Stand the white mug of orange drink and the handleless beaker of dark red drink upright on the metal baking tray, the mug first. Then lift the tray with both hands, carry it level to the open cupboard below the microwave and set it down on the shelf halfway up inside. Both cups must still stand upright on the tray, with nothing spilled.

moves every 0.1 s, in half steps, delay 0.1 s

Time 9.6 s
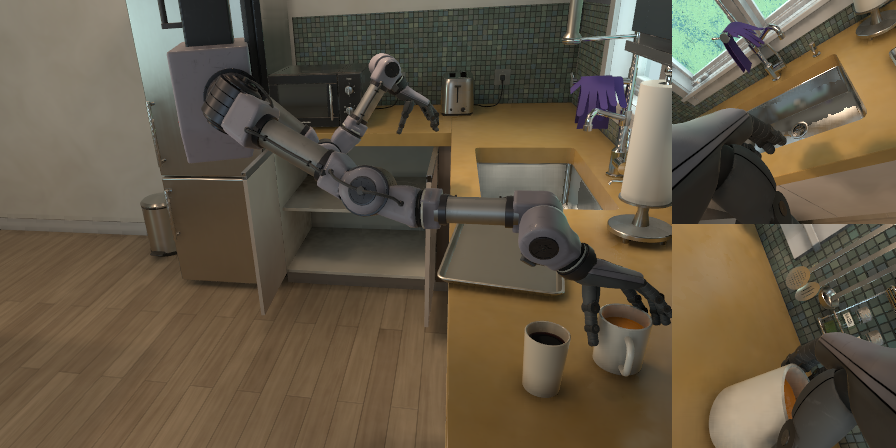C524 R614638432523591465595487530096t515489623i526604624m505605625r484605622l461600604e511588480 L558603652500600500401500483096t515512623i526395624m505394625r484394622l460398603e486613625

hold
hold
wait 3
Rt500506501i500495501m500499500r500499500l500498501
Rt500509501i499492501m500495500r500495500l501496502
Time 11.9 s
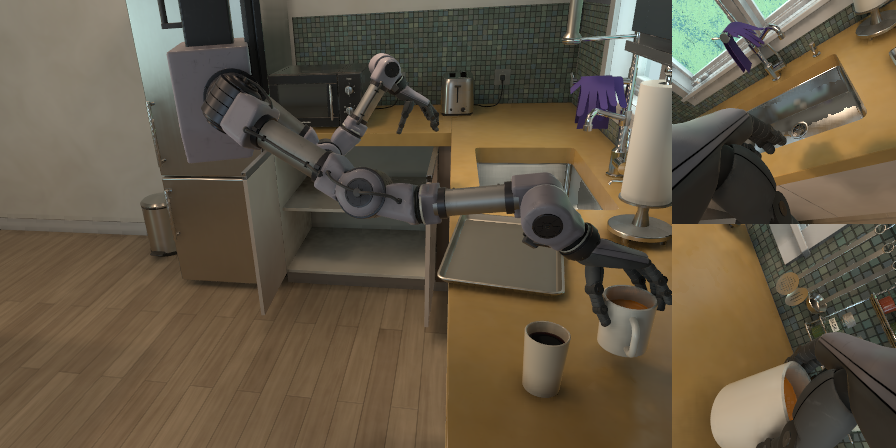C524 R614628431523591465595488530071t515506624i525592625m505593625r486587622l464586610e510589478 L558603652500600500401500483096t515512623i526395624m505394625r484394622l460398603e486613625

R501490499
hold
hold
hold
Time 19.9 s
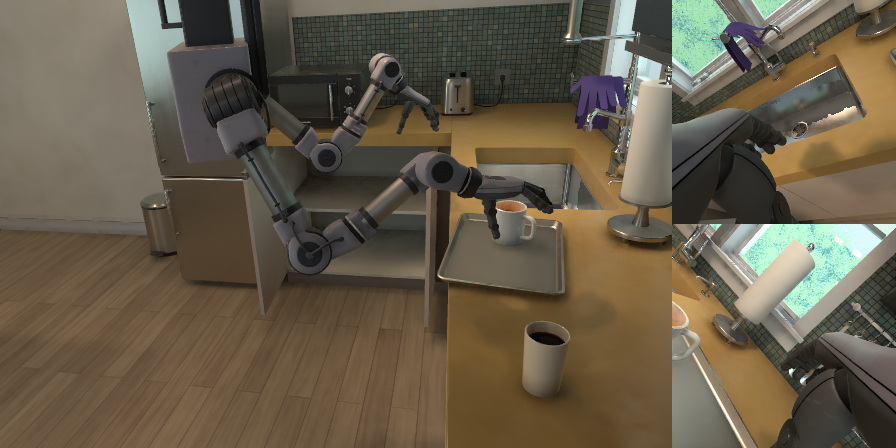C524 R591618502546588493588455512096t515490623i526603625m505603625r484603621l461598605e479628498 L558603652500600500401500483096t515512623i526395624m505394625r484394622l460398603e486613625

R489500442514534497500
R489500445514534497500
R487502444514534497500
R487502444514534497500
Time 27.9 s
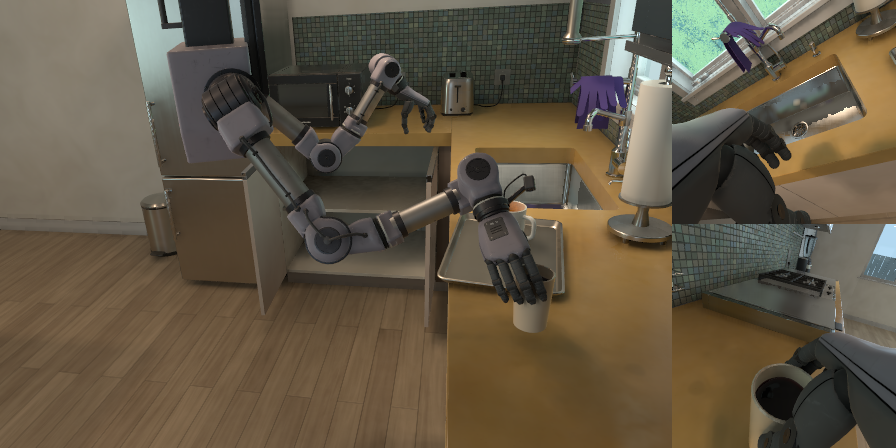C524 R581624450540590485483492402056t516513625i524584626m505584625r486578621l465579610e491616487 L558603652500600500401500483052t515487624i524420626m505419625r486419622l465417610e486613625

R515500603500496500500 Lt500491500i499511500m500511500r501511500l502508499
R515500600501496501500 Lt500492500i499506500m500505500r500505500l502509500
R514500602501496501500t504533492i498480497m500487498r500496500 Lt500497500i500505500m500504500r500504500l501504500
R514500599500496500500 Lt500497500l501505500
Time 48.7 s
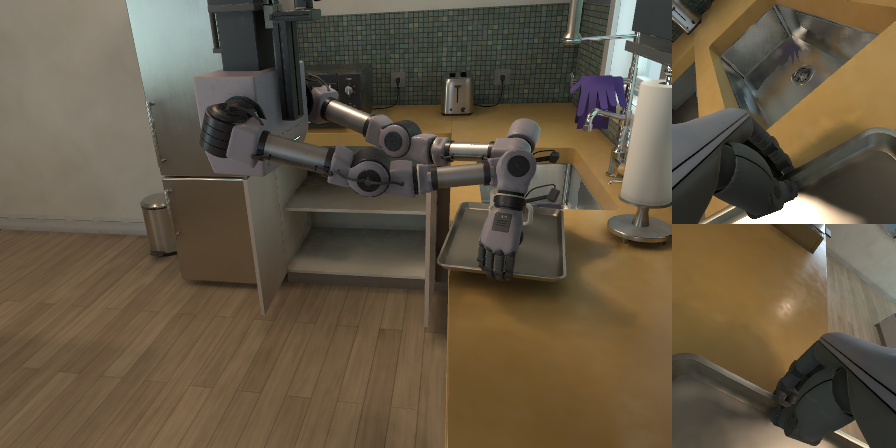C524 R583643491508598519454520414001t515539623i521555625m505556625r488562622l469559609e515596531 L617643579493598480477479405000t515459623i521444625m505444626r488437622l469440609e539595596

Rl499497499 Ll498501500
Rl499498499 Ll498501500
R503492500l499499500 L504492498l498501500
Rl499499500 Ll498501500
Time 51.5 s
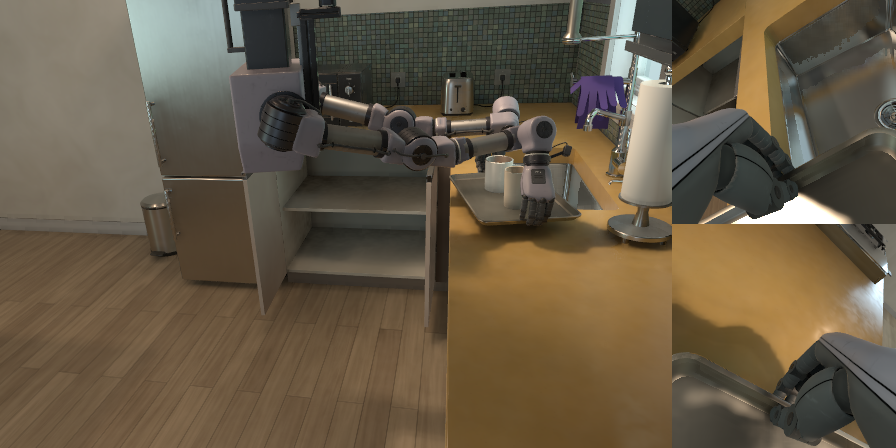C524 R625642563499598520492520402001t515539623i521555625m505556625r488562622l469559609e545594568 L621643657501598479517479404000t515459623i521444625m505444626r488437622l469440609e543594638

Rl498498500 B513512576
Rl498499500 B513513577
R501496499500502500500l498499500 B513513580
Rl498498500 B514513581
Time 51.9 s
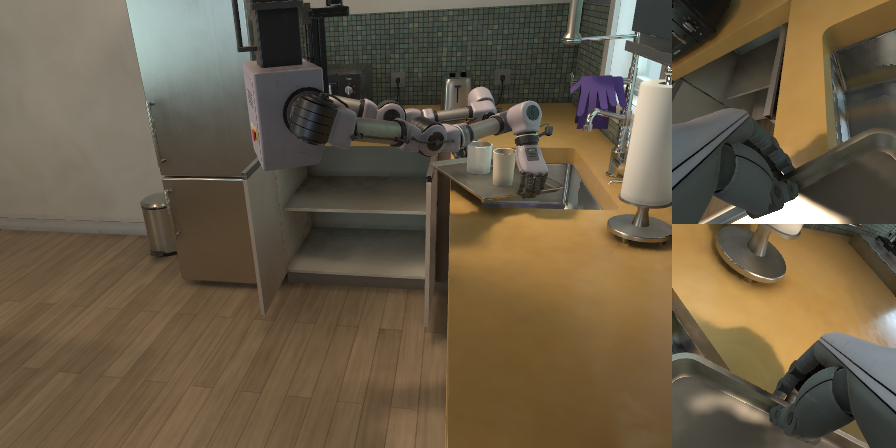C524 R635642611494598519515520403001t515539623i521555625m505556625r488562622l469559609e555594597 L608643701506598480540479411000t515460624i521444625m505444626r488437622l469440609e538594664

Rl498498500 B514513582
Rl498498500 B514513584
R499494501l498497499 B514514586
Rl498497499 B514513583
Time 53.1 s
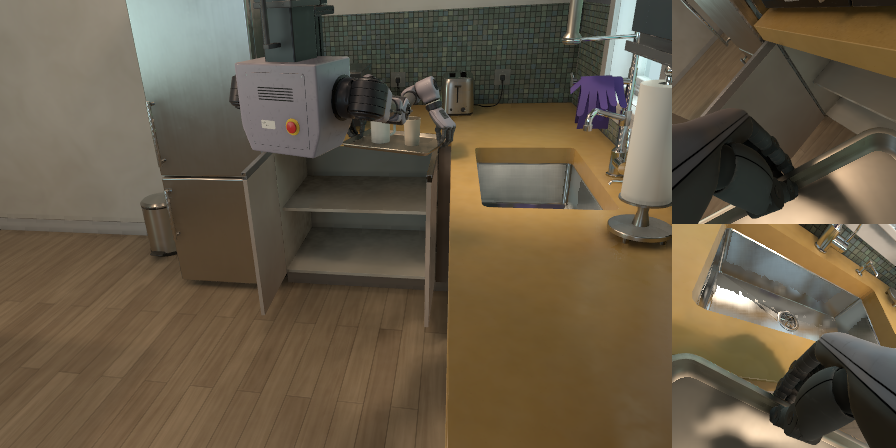C524 R593642752483598511576520439001t515539624i521555625m505556625r488562622l469559609e543594688 L511642801518598489590479461000t515459624i521444625m505444626r488437622l469440609e484594725

Rl498497499 B510510562
Rl498498499 B510509556
Rl498499500 B509508552
Rl498499500 B508507547
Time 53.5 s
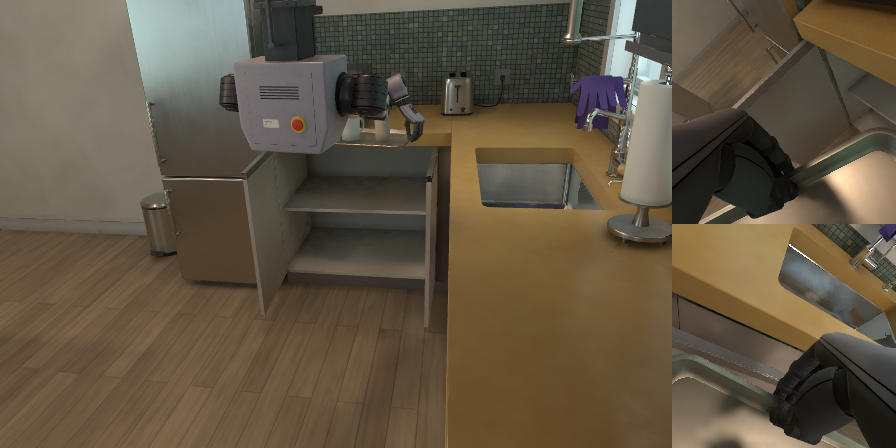C524 R567643779481598507586520454001t515539624i521555625m505556625r488562622l469559609e529595708 L478643812520598493595479478000t515459624i521444625m505444626r488437622l469440609e464594733

Rl498499500 B507506543
Rl498499500 B507506537
Rl498499500 B506505530
Rr501491496l498499500 B504504524
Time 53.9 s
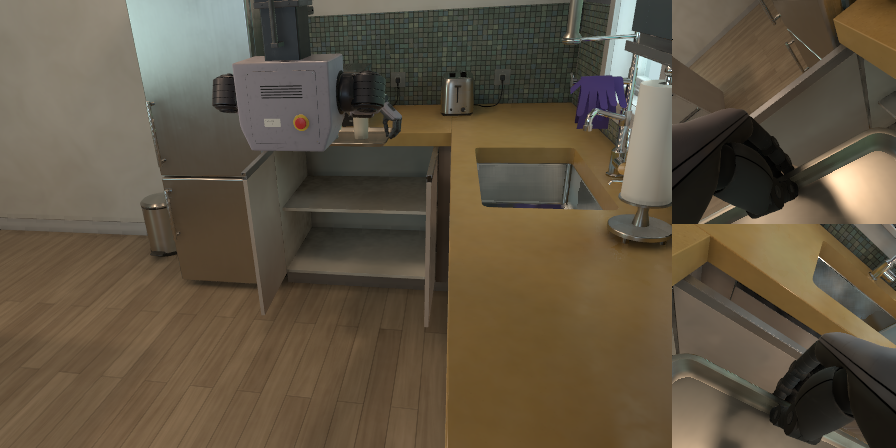C524 R546643795480598505591520465001t515539624i521555625m505556625r488562622l469560609e518595720 L454643816520598496597479490000t515459624i521444625m505444626r488437622l469440609e450594737

Rl498498500 B503502519
Rl498498500 B502501512
Rr501492497l498498500 B501501506
Rl498498499
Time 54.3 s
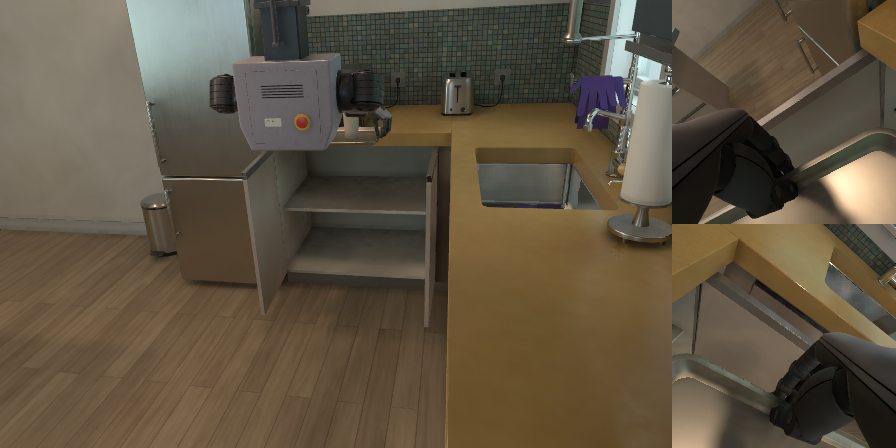C524 R538642800480598504593520470001t515539624i521555625m505556625r488561622l469559609e512595725 L445643817521598497598479495000t515459624i521444625m505444626r488437622l469440609e443594737

Rl498498499
Rl498498500
Rl497499500
Rl498499500
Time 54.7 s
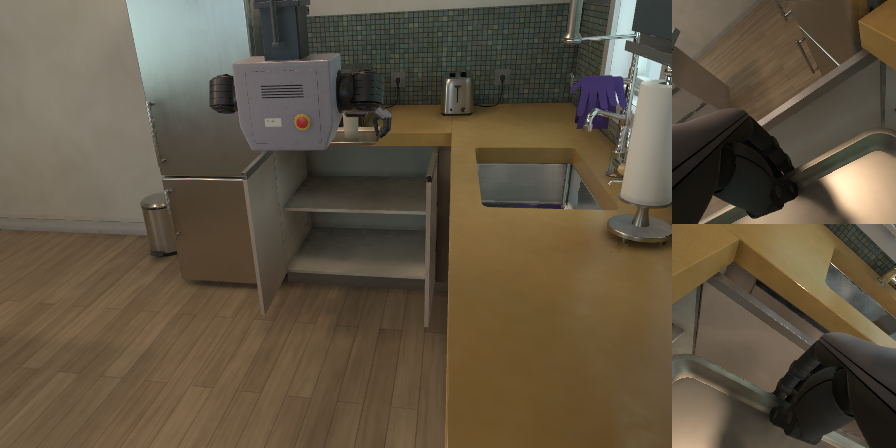C524 R538642800480598504593521470001t515539624i521555625m505556625r488562622l469559609e512595725 L445643817521598496598479495000t515459624i521444625m505444626r488437622l469440609e443594737

Rm500490495l498498500
Rr501491496l498499500
Rl498498500
Rl498498500 Lt506475488m500512493r501508497l500501500
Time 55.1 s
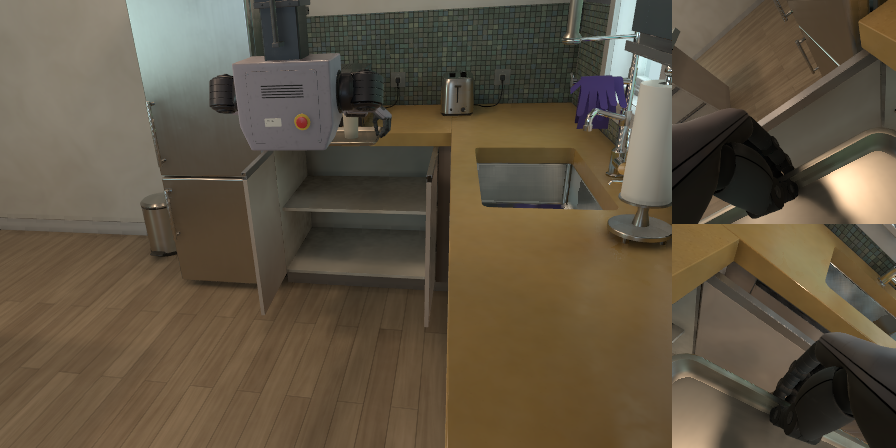C524 R538643800480598504593521470001t515539624i521555625m505556625r488562622l469559609e512595725 L445643817521598497598479495000t515459624i521444625m505444626r488437622l469440609e443594738

R500494503500500500500l498498500 L500494503500500500500
R500496503i499484493l498498499 L500496503
R501500501l498497499e500504500 L500500503e501504501
R501508501l497498500e500512500 L501508501e500508500
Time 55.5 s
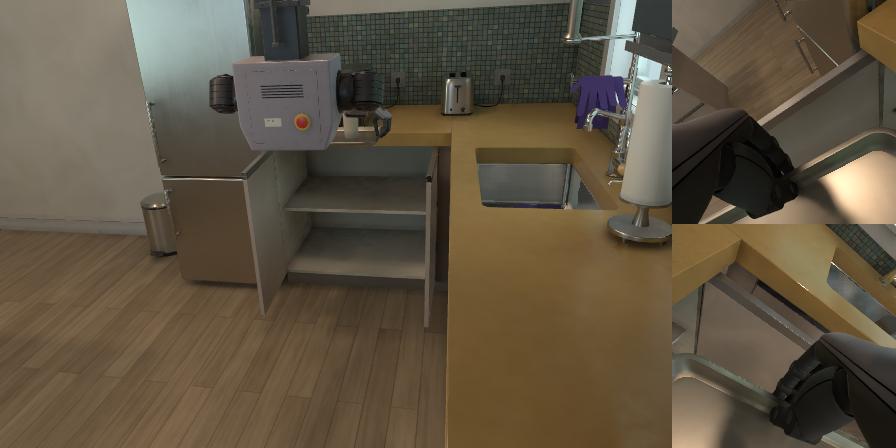C524 R538643800479598505593521470001t515539624i521555625m505556625r488561622l469559609e512595725 L445643817521598497598479494000t516460624i521444625m505444626r488438622l469440609e443594737

R500516500r501492497l497499500e499516501 L500514500e501516501
R499520501l497499500e499518501 L500518500e501522501
R500526503l497498500e500526503 L500526503e501528501
R500532503l497498500e500534503 L500532503e501534501
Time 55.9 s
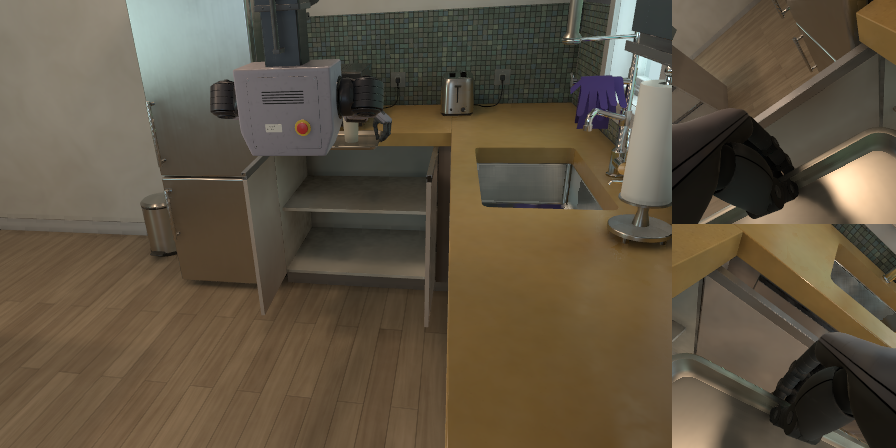C524 R538648800479598505593521470001t515539624i521555625m505556625r488561622l469559609e512600725 L445648817521598497598479494000t516460624i521444625m505444625r488438622l469440609e443599737

R500536500t505524489l497498500e499538501 L500536500e501538501
R501540501l497498499e500536500 L501540501e500536500
R500548503l497498499e500538500 L500548503e500538500
R500542503l497498500e499538501 L500544503e501538501
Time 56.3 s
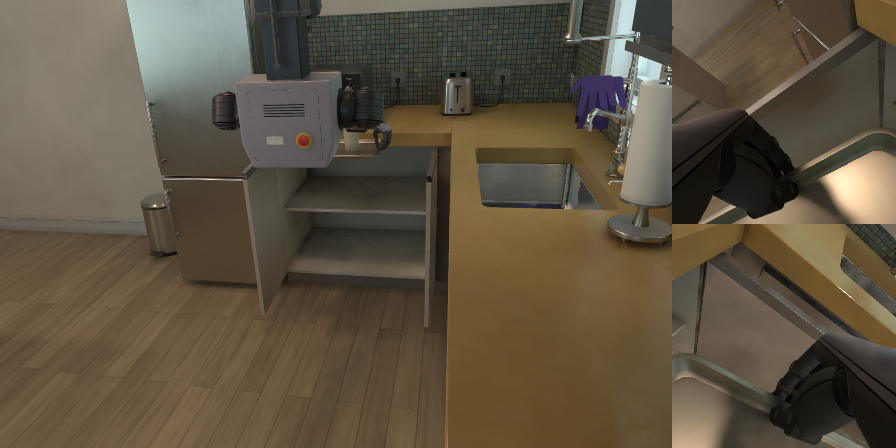C524 R538658800479598504593521470001t515539624i521555625m505556625r488561622l469559609e512609725 L445658817521598497598479494000t516460624i521444625m505444625r488438622l469440609e443608737

R500536503l497499500e499538501 L500538503e501538501
R500536503l497499500e499538501 L500536503t505475489l500501500e501540501
R501540501l497499500e500538500 L501538501e501538501
R501536501l497499500e500538500 L501536501e501536501
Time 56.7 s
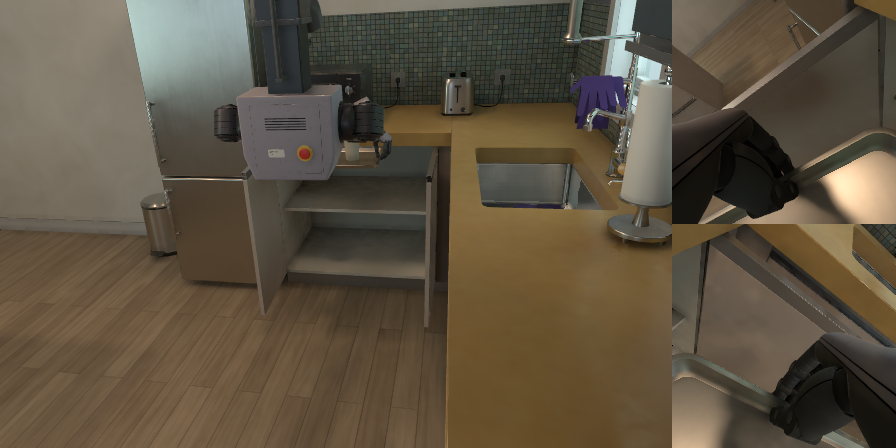C524 R538668800479598505593521470001t515539624i521555625m505556625r488561622l469559609e512619725 L445669817521598497598479494000t515460624i521444625m505444625r488438622l469440609e443618737

R501534501l497499500e499536501 L501534501e501536501
R500536503l497499500e499538501 L500536503e501538501
R500538503l497499500e499536501 L500536503e501538501
R499540501l497499500e499538501 L499538501e501540501
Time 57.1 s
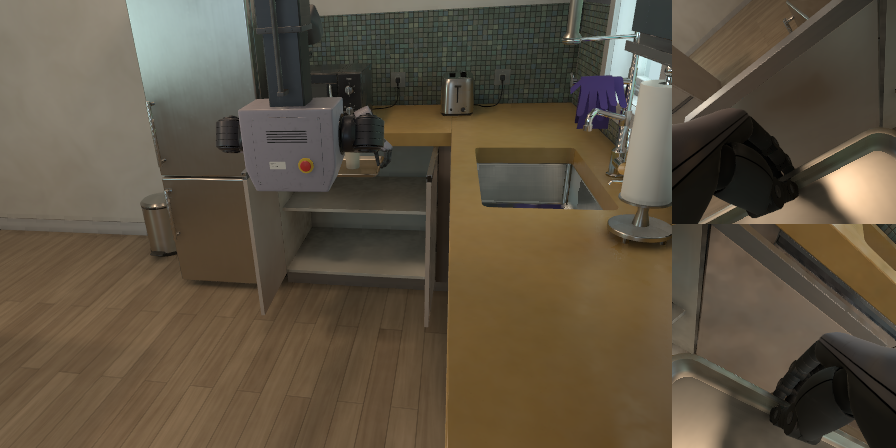C524 R538678800479598505593521470001t515539624i521555625m505556625r488561622l469559609e512628725 L445678817521598497598479494000t515460624i521444625m505444625r488438622l469441609e443627737

R500534503r501491496l497499500e499536501 L499534501e501536501
R500536503l497499500e499536501 L500536503e501536501
R500536503l497499500e499538501 L500536503e501538501
R501534501l497499500e499538501 L501534501e501536501
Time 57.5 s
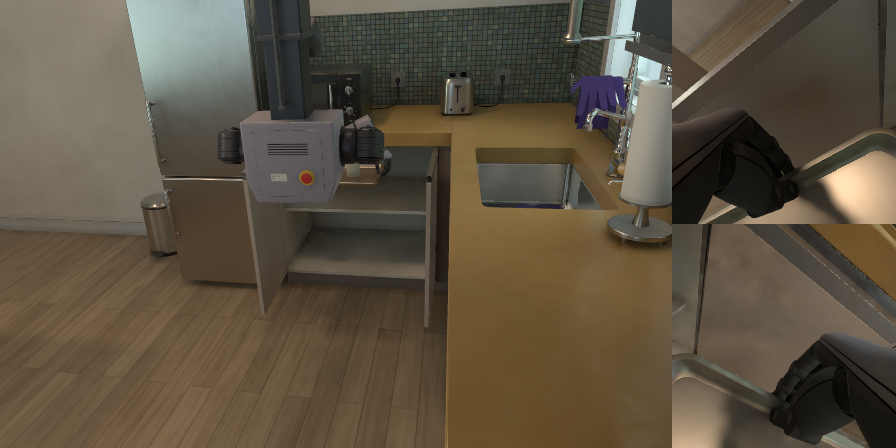C524 R538688800479598505593521470001t515539624i521555625m505556625r488561622l469559609e512638725 L445688817521598497598479494000t515460624i521444625m505444625r488438622l469441609e443637737

R501534501l497499500e499536501 L501536501e501536501
R500534503l497499500e499536501 L500536503e501536501
R500536503l497499500e499536501 L500536503e501536501
R500538503l497499500e499538501 L500536503t505475489m500511494l499502500e501538501
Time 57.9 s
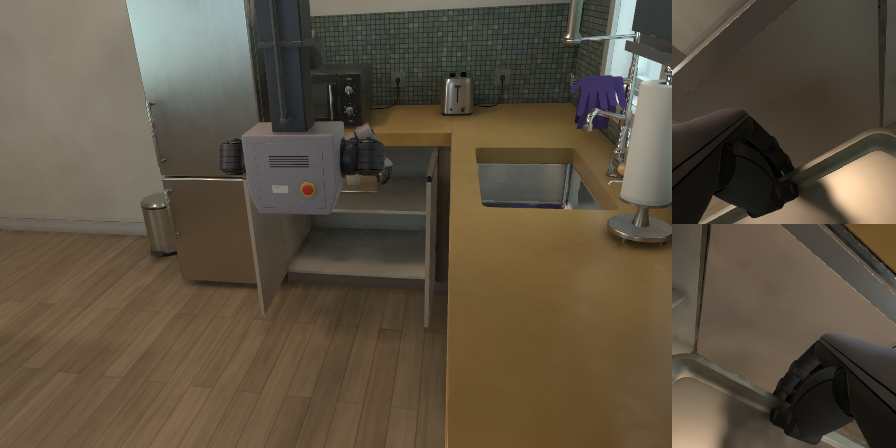C524 R538697800479598505593521470001t515539624i521555625m505555625r488561622l469559609e512647725 L445697817521598497598479494000t515460624i521444625m505444625r488438622l469441609e443646737

R500536503l497499500e499538501 L500534503e501538501
R500536503l497499500e499538501 L500536503e501538501
R500536503l497499500e499538501 L500536503l500502499e501538501
R500540503l497499500e500540500 L500540503e501540501
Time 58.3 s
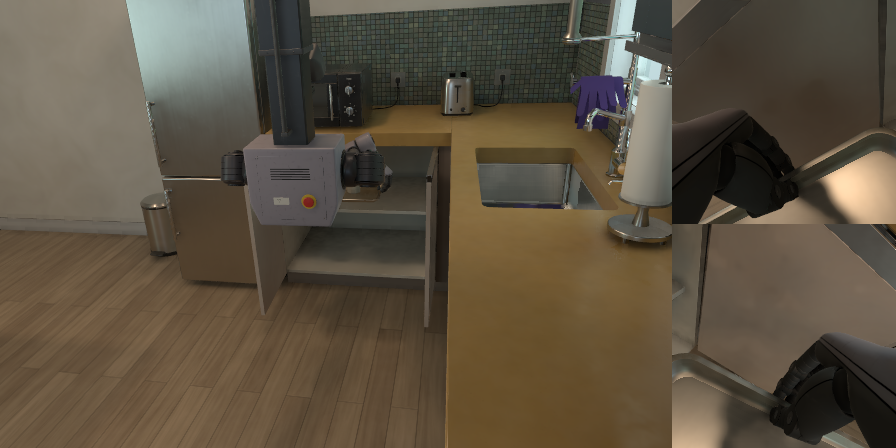C524 R538707800479598505593521470001t515539624i521555625m505555625r488561622l469559609e512657725 L445707817521598497598479494001t515460624i521444625m505444626r488438622l469441609e443656737

R501540501l497499500e500538500 L501540501e501540501
R501538501l497499500e500538500 L501538501l499501500e501538501
R500536503l497499500e499538501 L501534501e501536501
R500536503l497499500e499538501 L500536503e501536501
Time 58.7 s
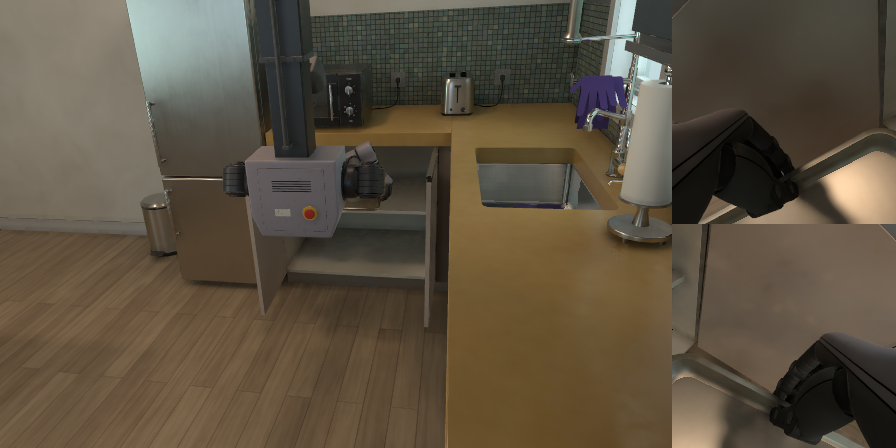C524 R538717800479598504593521470001t515539624i521555625m505555625r488561622l469559609e512667725 L445717817521598497598479494000t515460624i521444625m505444626r488438622l469441609e443666737

R500536503l497499500e499536501 L500538503e501536501
R500536503l497499500e499536501 L500536503l499502500e501536501
R500536503l497499500e499536501 L500534503l499502500e501536501
R500536503l497499500e499538501 L500534503l499502499e501538501
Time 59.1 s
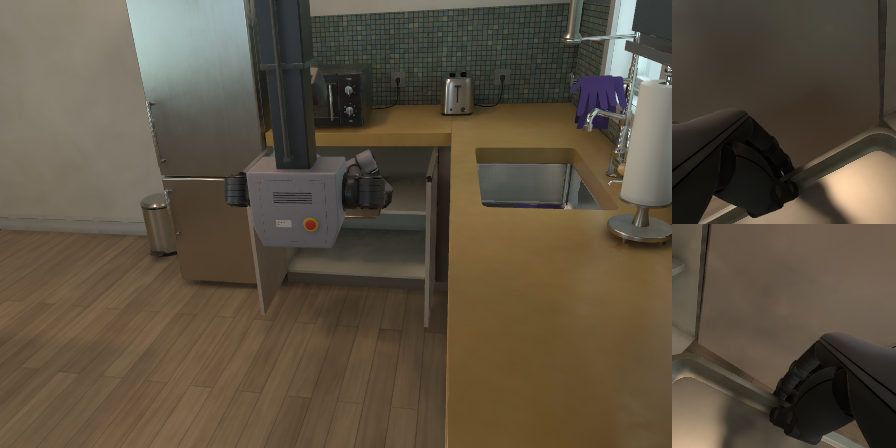C524 R538726800479598505593521470001t515539624i521555625m505555625r488561622l469559609e512676725 L445726817521598497598479494001t515460624i521444625m505444626r488438622l469441609e443675737

R500536503l497499500e499538501 L500536503l499502499e501538501
R500536503l497499500e499538501 L500538503l499502499e501538501
R500534503l496499500e499538501 L501534501l499501500e501538501
R500530503l496499500e499536501 L501528501l499500500e501538501
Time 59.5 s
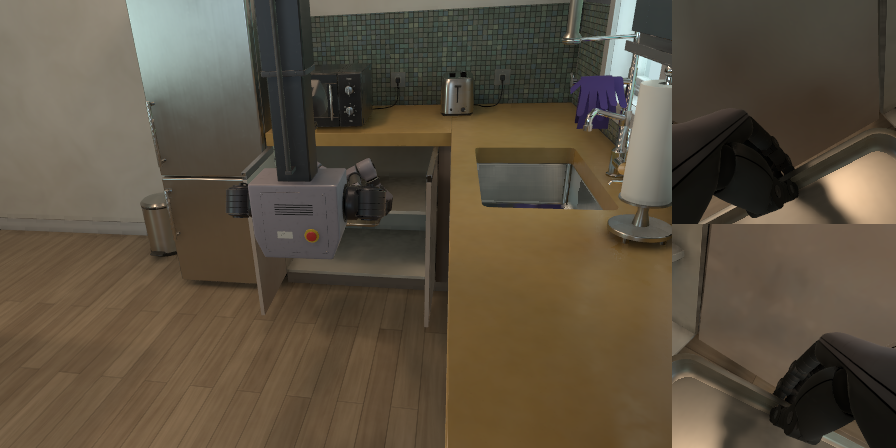C524 R538736800479598504593521470001t515539624i521555625m505555625r488561622l469559609e512686725 L445736817521598497598479494000t515460624i521444625m505444626r488438622l469441609e443685737

R500522503l496499500e499532501 L500524503l499501500e501532501
R500516503l496499500e499524501 L500518503t506476489l499501500e501522501
R500510503l496499500e499512501 L500510503l499501500e501512501
R502506504l496499500 L502504504l499501500
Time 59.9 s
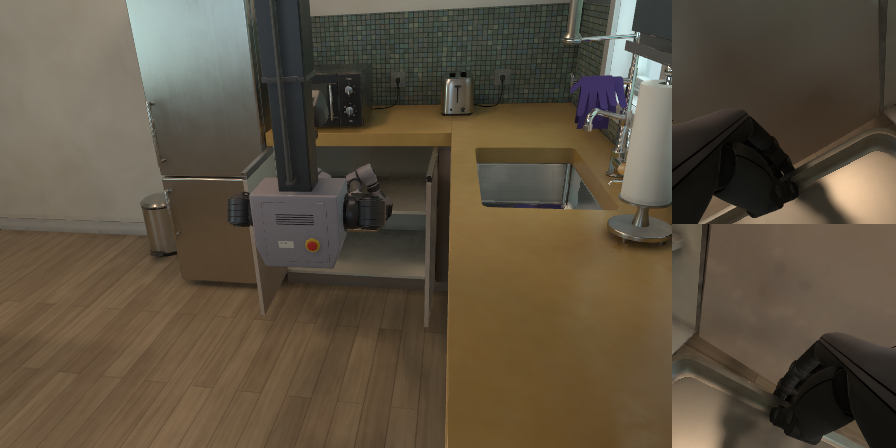C524 R538741800479598505593521470001t515539624i521555625m505555625r488561622l469559609e512694725 L445742817521598497598479494000t515460624i521444625m505444626r488438622l469441609e443693737

Rl496499500 Ll499501500
Rl496499500 Ll499501500
Rl496499500 Lt505476489l499501500
Rl496499500 Ll499501500
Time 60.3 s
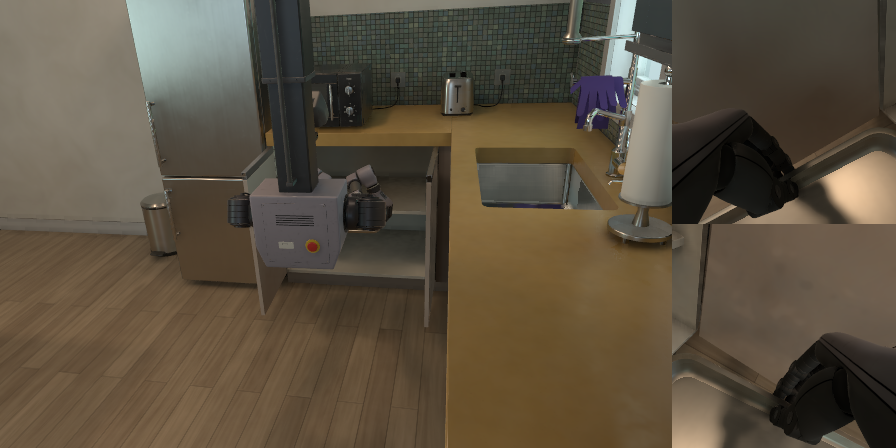C524 R538742800479598505593521470001t515539624i521555625m505555625r488561622l469559609e512695725 L445742817521598497598479494000t515460624i521444625m505444626r488438622l469441609e443694738

Rl496499500 Ll499502500
Rl496499500 L501496501l499502500
R500506503l496499500e499512501 L500506503l499502499e501512501
R500524503e499528501 L500522503l499502499e501526501
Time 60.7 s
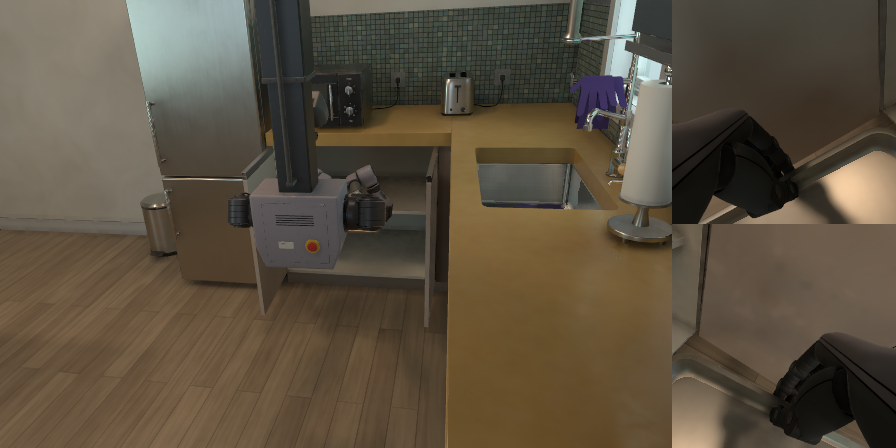C524 R538743800479598505593521470001t515539624i521555625m505555625r488561622l469559609e512695725 L445743817521598497598479494001t515460624i521444625m505444626r488438622l469441609e443694737

R500536500e499536501 L500534500l499502500e501536501
R500534500e499536501 L500534500l498501500e501536501
R500526503e499528501 L500526503l498501500e501526501
L502508504l499502499
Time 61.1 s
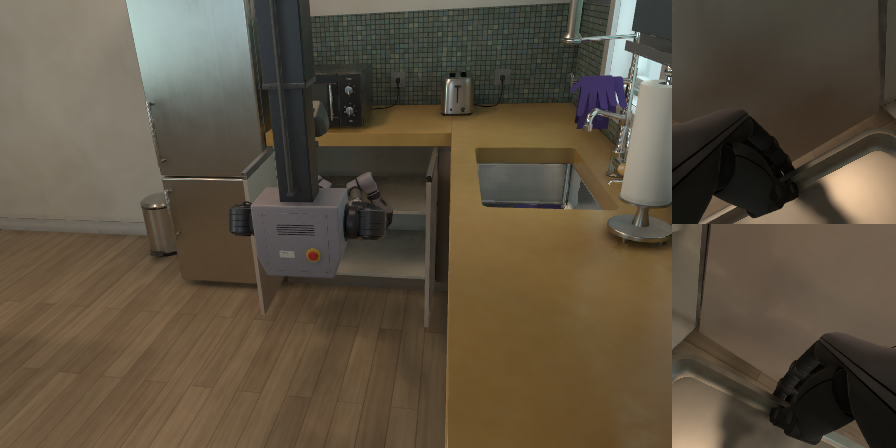C524 R538751800479598504593521470001t515539624i521555625m505555625r488561622l469559609e512703725 L445751817521598497598479494000t515460624i521444625m505444626r488438622l469441609e443702737

Ll498502500
Ll498501500
Ll498501500
Ll498502500
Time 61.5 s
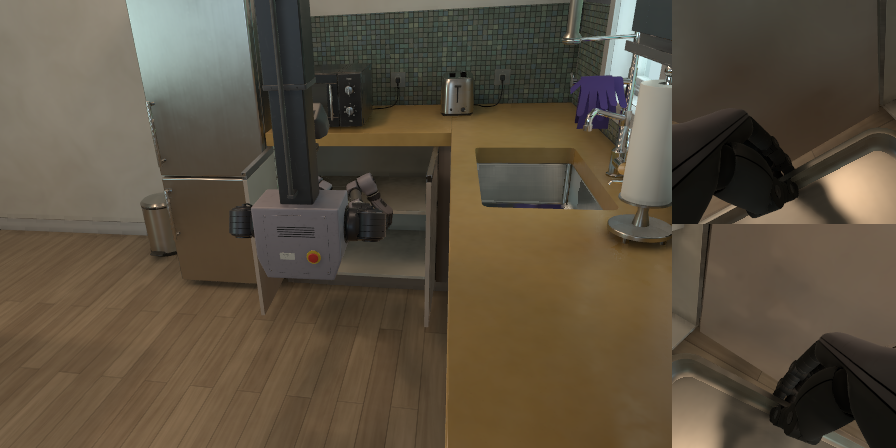C524 R538752800479598505593521470001t515539623i521555625m505555625r488561622l469559609e512705725 L445752817521598497598479494000t515460624i521444625m505444626r488438622l469441609e443704737

R500496500 Ll498502500
Ll498502500 B504500500
Ll498502499 B511500500
Ll498502499 B520500499
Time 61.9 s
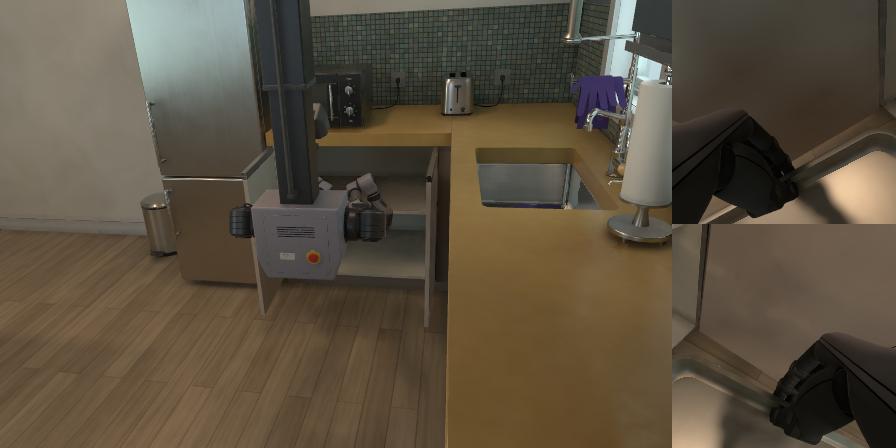C524 R538752800479598504593521470001t515539623i521555625m505555625r488561622l469559609e512705726 L445753817521598496598479494001t515460624i521444625m505444626r488438622l469441609e443704738

Ll498502499 B528499499
Ll498501500 B536499499
Ll498501500 B544499498
Ll498501500 B550499498
